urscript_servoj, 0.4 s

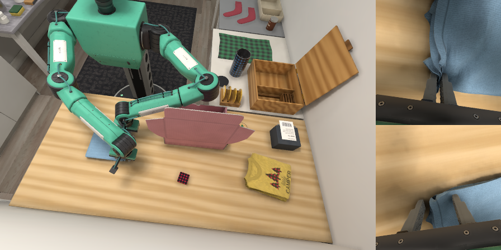R joints 90 -21 -102 39 -89 96 58, 656 157 23, 0 -27 -96, 1 -96 27, 52. L joints 99 43 -107 116 89 -70 73, 520 148 19, 5 -11 -99, 0 -99 11, 7. Torso joints 515. Base. Camera 876 444 888, -46 1 -89, -11 99 7
servoj([1.5768, -0.3585, -1.7798, 0.6746, -1.5532, 1.6733, 1.0165]) # right
rq_move(136) # right
servoj([1.7198, 0.7460, -1.8744, 2.0311, 1.5603, -1.2186, 1.2751]) # left
rq_move(238) # left
set_torso([0.515])
set_base([0.000, 0.000, 0.0000])

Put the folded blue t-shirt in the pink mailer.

servoj([1.5777, -0.3513, -1.7793, 0.6858, -1.5530, 1.6727, 1.0205]) # right
servoj([1.7141, 0.7435, -1.8779, 2.0283, 1.5552, -1.2139, 1.2764]) # left
rq_move(245) # left
set_base([0.000, 0.000, -0.0001])
